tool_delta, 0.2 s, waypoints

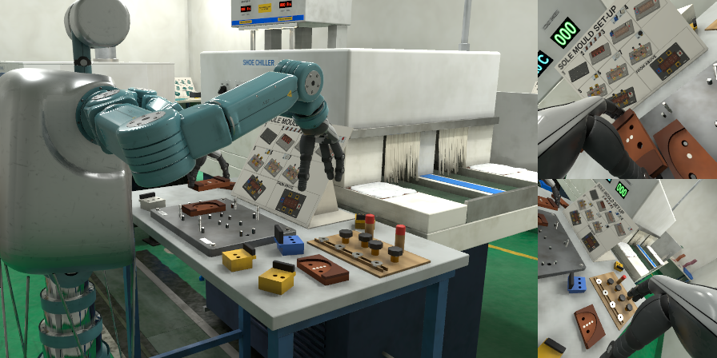R 99 227 978, 0 100 0, 60 0 80, 96, tips 15 -12 123, 21 106 124, 4 106 125. L -174 350 1473, 0 100 0, -76 0 -65, 96, tips 15 15 122, 21 -109 123, 4 -108 123. Base. Camera 442, 0 23 97, 100 -1 0

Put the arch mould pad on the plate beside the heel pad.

R500500500500500500500t500500500 L549527501500500507497t500492502i500508503m500501500
